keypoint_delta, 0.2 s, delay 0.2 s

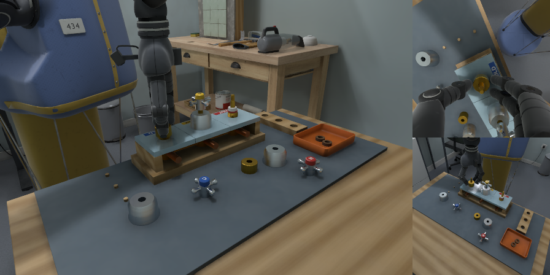R -103 228 568, -1 100 0, -12 0 99, 37, tips 0 -31 177, 15 28 178, -15 29 178. Camera 1165, -1 43 90, 100 3 0

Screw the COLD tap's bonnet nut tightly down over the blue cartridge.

R501499500539500522462500478t500501500i500500500m500500500
